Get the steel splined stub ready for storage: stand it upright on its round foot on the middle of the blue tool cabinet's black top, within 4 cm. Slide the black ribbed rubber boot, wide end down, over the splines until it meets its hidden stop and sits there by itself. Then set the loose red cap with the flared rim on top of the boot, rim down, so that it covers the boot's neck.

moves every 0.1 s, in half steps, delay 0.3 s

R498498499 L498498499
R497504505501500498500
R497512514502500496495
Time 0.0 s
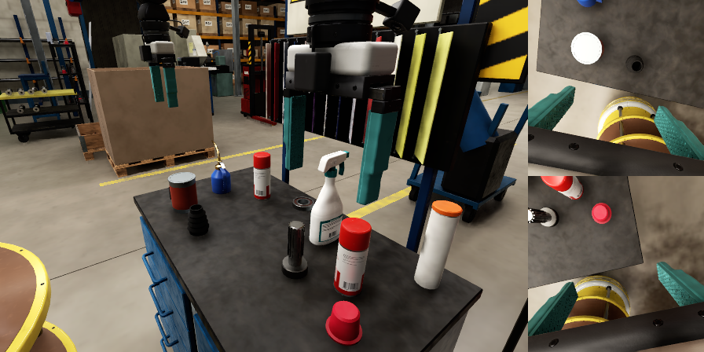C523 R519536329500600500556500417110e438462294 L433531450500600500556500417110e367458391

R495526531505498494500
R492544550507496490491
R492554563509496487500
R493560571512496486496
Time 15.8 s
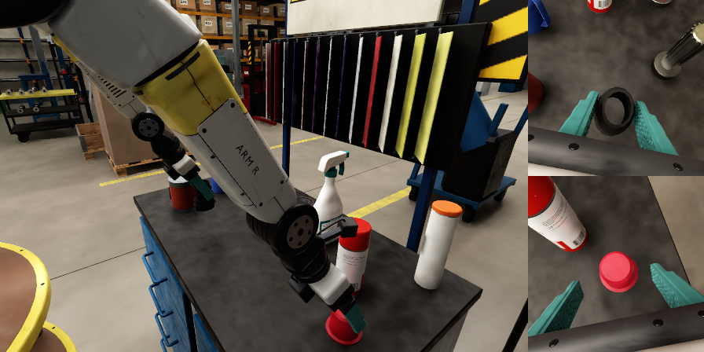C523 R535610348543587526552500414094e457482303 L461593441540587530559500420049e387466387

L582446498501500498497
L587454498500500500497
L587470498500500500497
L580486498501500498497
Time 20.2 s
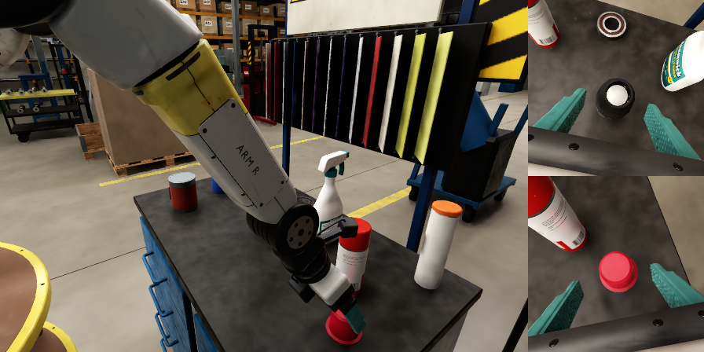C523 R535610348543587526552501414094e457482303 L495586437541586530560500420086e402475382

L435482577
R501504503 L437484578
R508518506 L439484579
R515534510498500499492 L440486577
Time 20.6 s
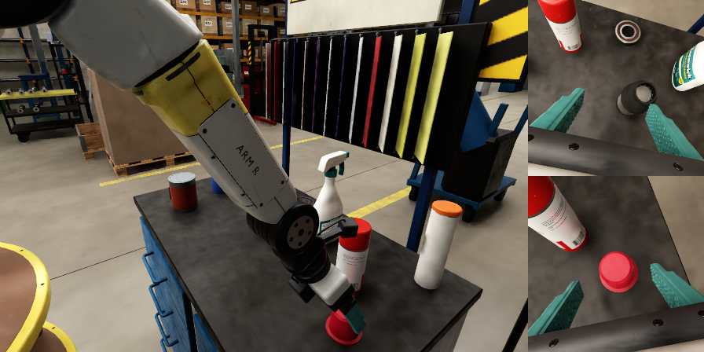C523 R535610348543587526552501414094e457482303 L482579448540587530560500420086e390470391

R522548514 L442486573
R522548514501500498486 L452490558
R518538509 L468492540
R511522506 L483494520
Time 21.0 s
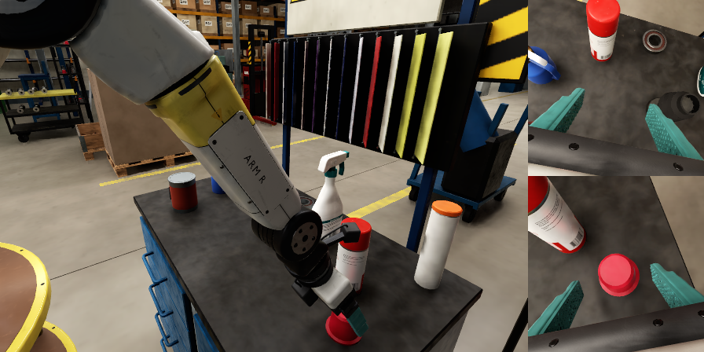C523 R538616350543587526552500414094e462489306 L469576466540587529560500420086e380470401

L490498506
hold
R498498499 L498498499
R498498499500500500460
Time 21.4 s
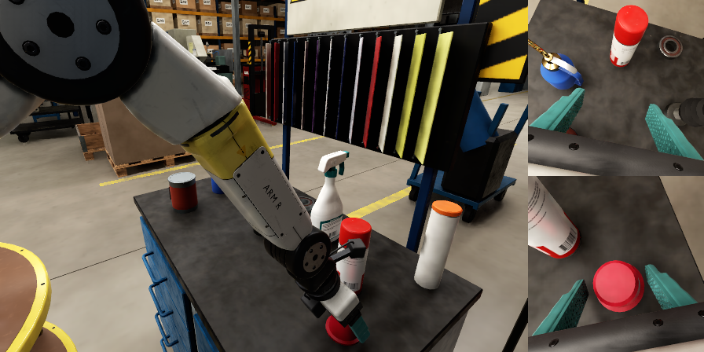C523 R542623352543586526552500414080e465494308 L463575474540587529560499420086e376471404

R498498499500500500460
R498498499500500500460
R498498499500500500460
R498498499500500500490
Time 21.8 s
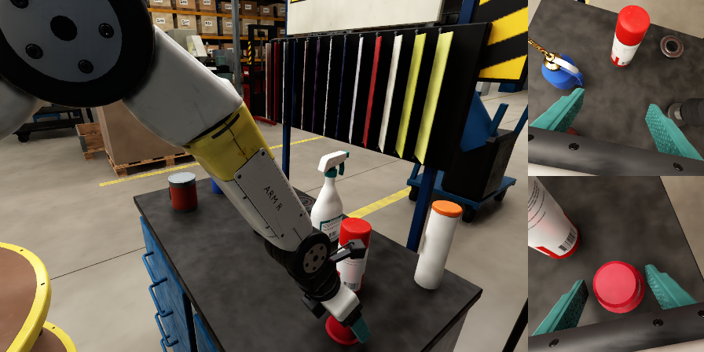C523 R542623352543586526552500414066e465494308 L463575474540587529560500420086e376471404

R498498499500500500490
R498492499500500500490
R498478499
R498460499
R498440499
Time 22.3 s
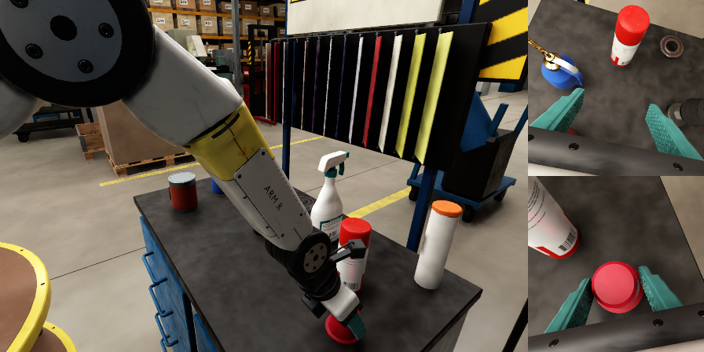C523 R542623352543587526552500414062e464494308 L463575474540587529560500420086e376471404

R498438499
R498454499
R498474499
R500488500
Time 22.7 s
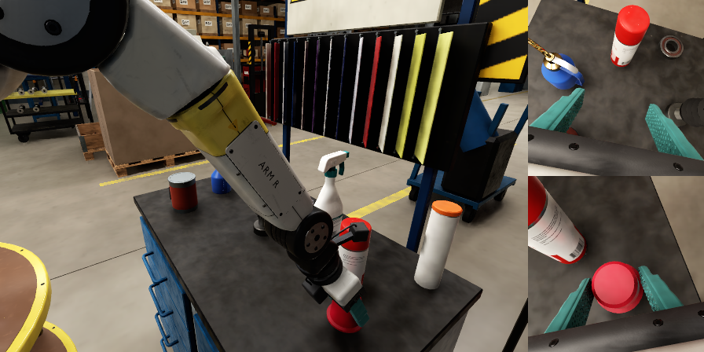C523 R541611352543586526552500414062e460487305 L463575474540587529560500420086e376471404

R498496499
hold
hold
R496488503
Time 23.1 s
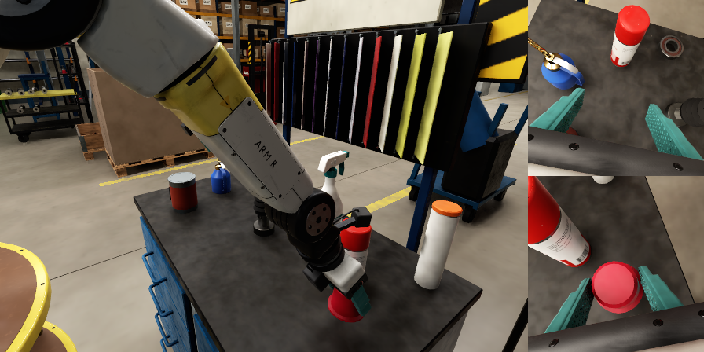C523 R541608352543587526552500414062e459485304 L463575474540587529560500420086e376471404

R495472506
R490450515
R488430523500498500500
R486414527
R485406528500498500500e469464491
R483406534500496500500
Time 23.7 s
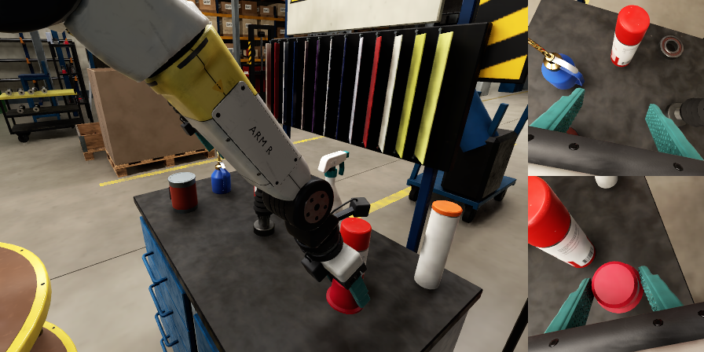C523 R540600355543587526552500415062e455479304 L463575474540587529560500420086e376471404

R480410539
R473422556500498500500
R468438571500496500500
R462464582
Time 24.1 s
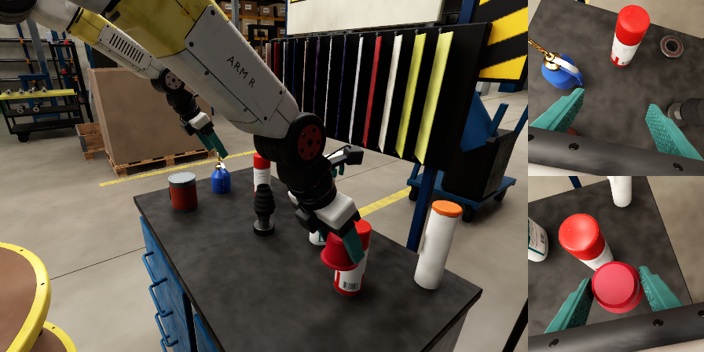C523 R536577363542586527554500416062e446470303 L463575474540587529560500420086e376471404

R459484587500498500500
R456498590500498500500
R456504590500496500500
R458508591
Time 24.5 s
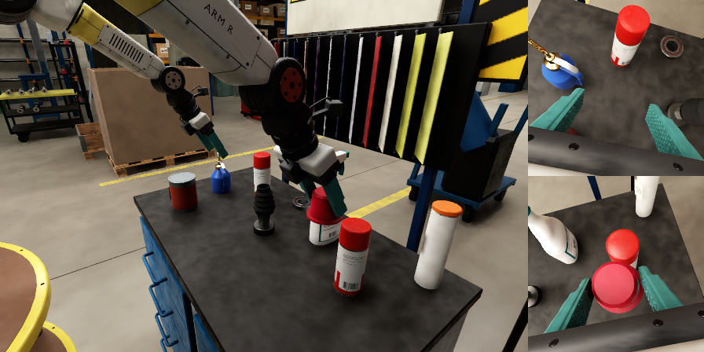C523 R530569378542587528556500417062e440468312 L463575474540587529560500420086e376471404

R458508591501498498500
R456508590501496498500
R456508590
R459508589
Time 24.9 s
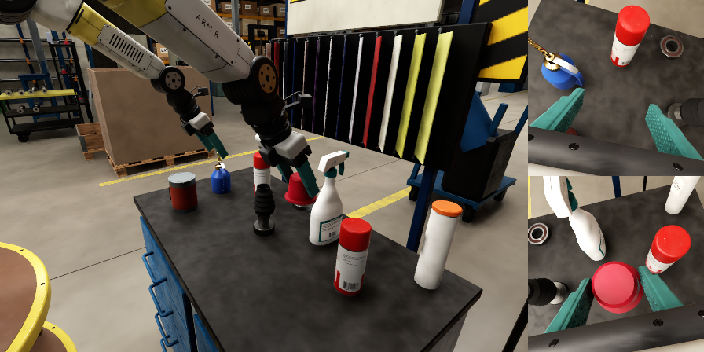C523 R520570399541587528557500418062e437471325 L463575474540587529560500420086e376471404

R458506591503498499500 L499498497
R458508591503496499500
R458512586500496500500
R466524570
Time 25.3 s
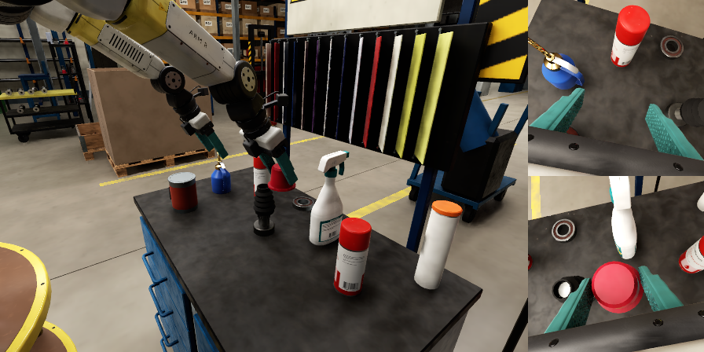C523 R511572420541587529559500419062e433477338 L463575474540587529560499420086e376471404

R475534552501498498500
R486536527
R494534508
R498526499
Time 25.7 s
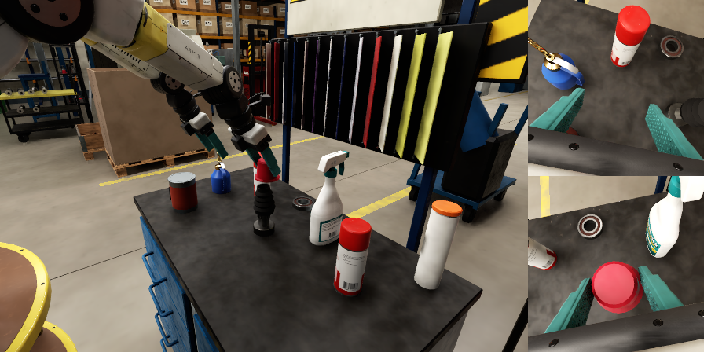C523 R503577438540587530560499420062e430486350 L462575474540587529560499420086e376471404

R499518497
hold
hold
R497504496499500502522
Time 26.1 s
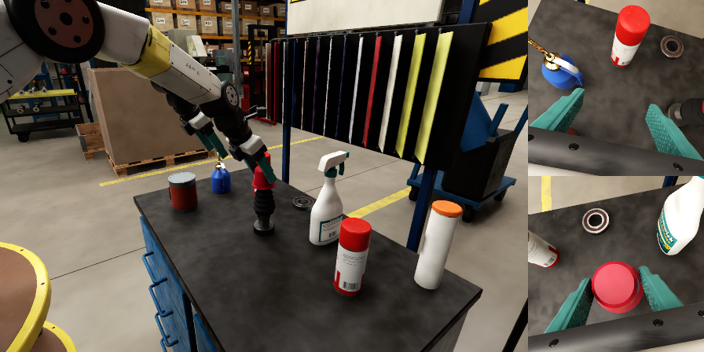C523 R502584441540586530561499421062e430489352 L462575474540587529560499420086e376471404

hold
hold
hold
hold
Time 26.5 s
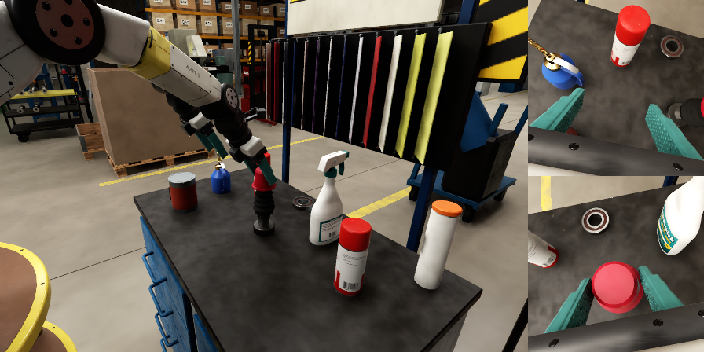C523 R502584441540586530561499421062e430489352 L462575474540587529560499420086e376471404

R500496496
R500494496
R495488493
R488476489502500501509
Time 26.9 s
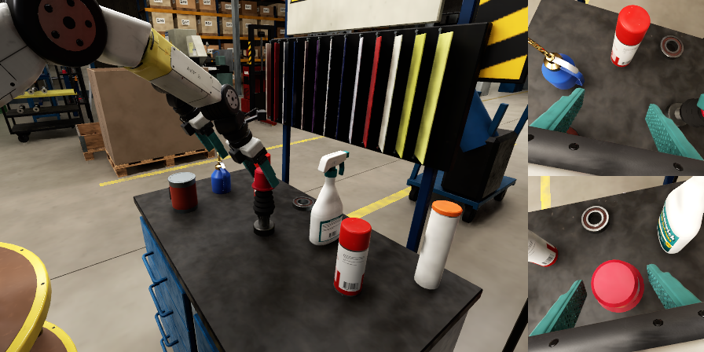C523 R502585441540587530561499421084e430490352 L462575474540587529560499420086e376471404

R480456483
R472438476500500500517
R466426471
R464420470500500500506
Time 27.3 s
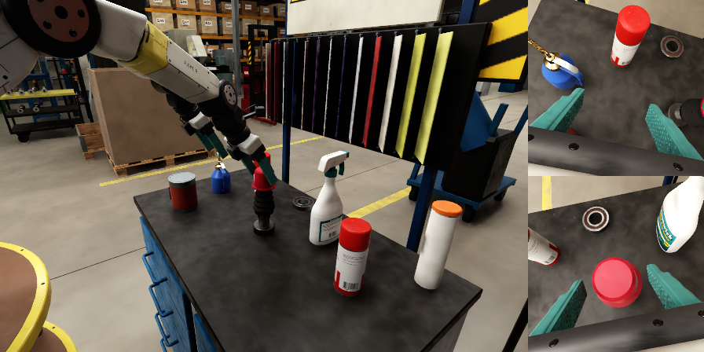C523 R499579439540587531561500421093e428484349 L463575474540587529560499420086e376471404

R467424472
R470434475500500500503
R477452479
R485470485
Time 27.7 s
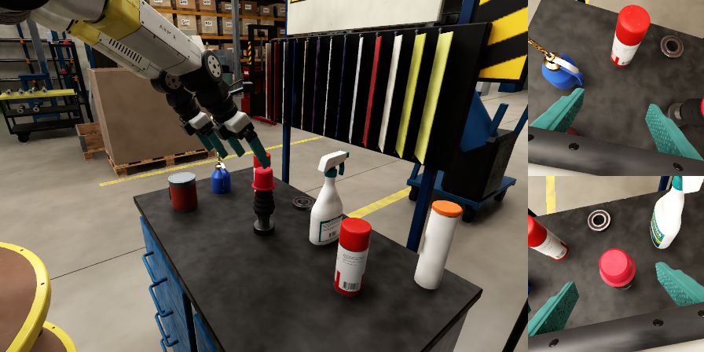C523 R492563433540586531561500421107e422472341 L462575474540587529560499420086e376471404

R492486494
hold
R499498497
hold
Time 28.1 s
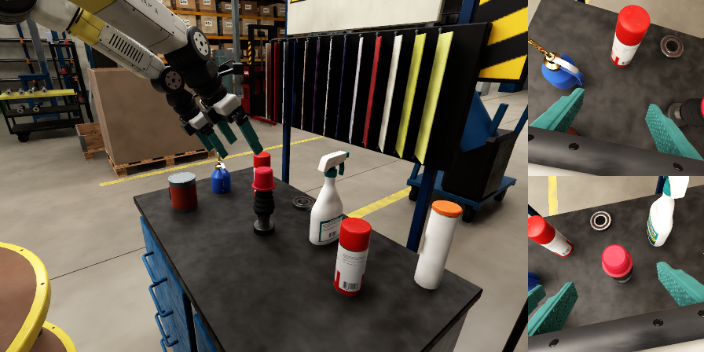C523 R488556430540586531561500421110e419467337 L463575474540587529560499420086e376471404

hold
hold
R500498496
hold
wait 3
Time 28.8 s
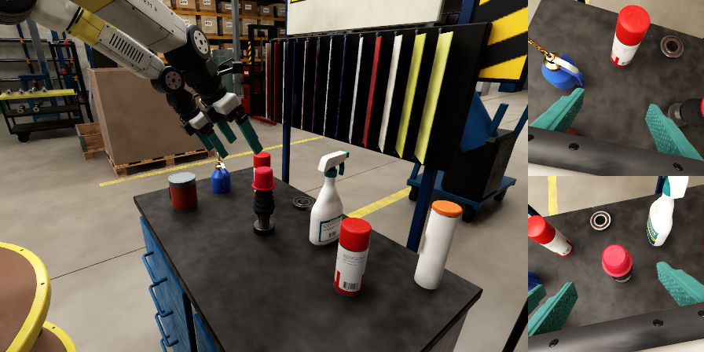C523 R488555430540586531561500421110e419467337 L463575474540587529560499420086e376471404

hold
hold
hold
hold
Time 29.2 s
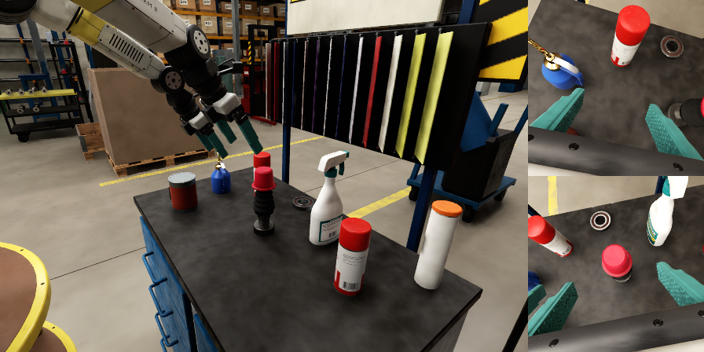C523 R488555430540586531561500421110e419467337 L462575474540587529560499420086e376471404

hold
hold
hold
hold
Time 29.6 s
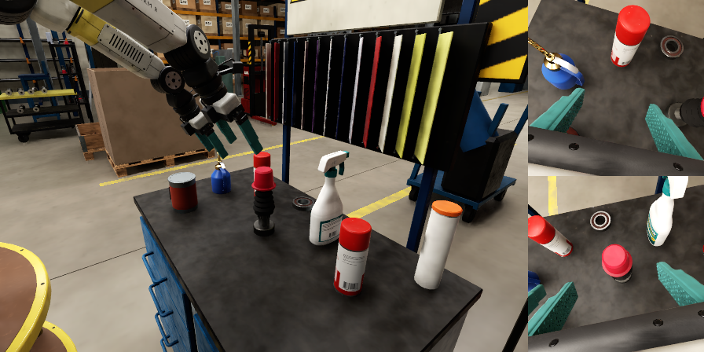C523 R488555430540586531561500421110e419467337 L462575474540587529560499420086e376471404

done
